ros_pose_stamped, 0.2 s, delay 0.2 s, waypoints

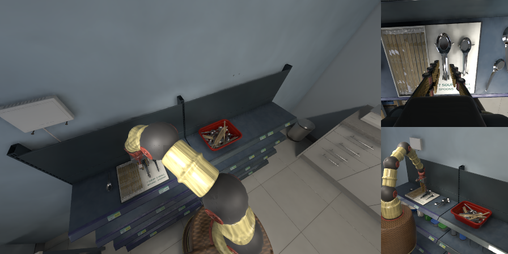R 515 423 83, 6 2 -100, 28 -96 0, 28. Base. Camera 56 183 956, 65 -14 -75, -20 -98 1
pose: {position: {x: 0.5150, y: 0.4232, z: 0.0827}, orientation: {x: -0.990, y: -0.140, z: -0.029, w: 0.005}}
gripper: {position: 0.0284}
base: {forward: 0.0000, left: 0.0000, turn_left: 0.000}

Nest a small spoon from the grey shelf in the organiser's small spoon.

pose: {position: {x: 0.5209, y: 0.4068, z: 0.0995}, orientation: {x: -0.990, y: -0.140, z: -0.029, w: 0.005}}
gripper: {position: 0.0624}
base: {forward: 0.0003, left: -0.0011, turn_left: 0.000}
